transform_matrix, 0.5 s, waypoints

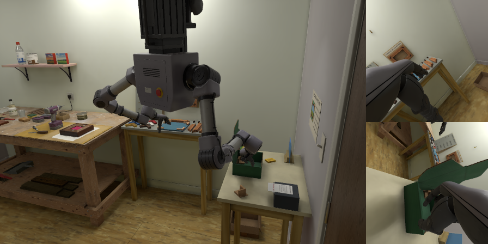R 352 -276 113, 45 -12 -89, 34 94 5, 19, tips 15 23 124, 23 70 125, 5 44 74, -11 40 66, -27 38 59. L 319 430 173, 25 4 -97, -95 -17 -26, 96, tips 15 12 123, 26 -105 124, 5 -106 125, -16 -106 122, -40 -102 103. Base. Camera -806 -951 811, 65 68 -32, 71 -70 -4
right matrix: -0.826 0.344 0.447 0.352 0.326 0.938 -0.118 -0.276 -0.460 0.048 -0.887 0.113; gripper: 0.019; thumb: 0.015 0.023 0.124; index: 0.023 0.070 0.125; middle: 0.005 0.044 0.074; ring: -0.011 0.040 0.066; little: -0.027 0.038 0.059
left matrix: 0.173 -0.951 0.255 0.319 -0.985 -0.168 0.042 0.430 0.003 -0.258 -0.966 0.173; gripper: 0.096; thumb: 0.015 0.012 0.123; index: 0.026 -0.105 0.124; middle: 0.005 -0.106 0.125; ring: -0.016 -0.106 0.122; little: -0.040 -0.102 0.103
base: 0.000 0.000 0.000

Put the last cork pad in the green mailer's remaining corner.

right matrix: -0.670 0.688 0.278 0.189 0.619 0.725 -0.301 -0.326 -0.409 -0.029 -0.912 0.099; thumb: 0.015 0.024 0.124; middle: 0.005 0.043 0.073; ring: -0.012 0.040 0.065
left matrix: 0.174 -0.951 0.256 0.319 -0.985 -0.168 0.044 0.430 0.001 -0.260 -0.966 0.173
